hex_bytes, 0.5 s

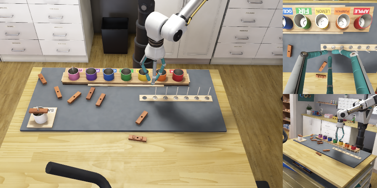R 78 829 881, -1 100 0, 88 1 -48, 17, tips 0 -15 200, 13 7 200, -13 8 200. Base. Camera 1818, 2 72 69, 100 -3 0

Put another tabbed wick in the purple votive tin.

81B879880800800800E73800800800800800800800800800800800800
